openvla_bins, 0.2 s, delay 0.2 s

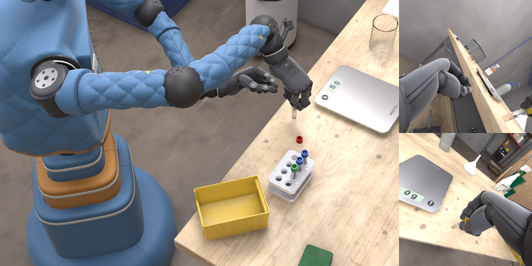R 254 -88 1747, 7 62 78, 67 55 -50, 7, tips 17 34 123, 24 55 124, 6 60 125, -13 41 62. L 209 -131 1909, 81 42 -41, -58 66 -47, 0, tips 17 -41 123, 24 -52 125, 6 -50 124, -13 -41 61. Camera 1409, -7 -62 -78

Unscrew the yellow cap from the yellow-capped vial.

130 116 135 128 128 128 0 128 128 128 128 128 128 128 128 128 128 128 127 128 128 128 128 128 128 0 128 128 128 128 128 128 128 128 128 128 128 128
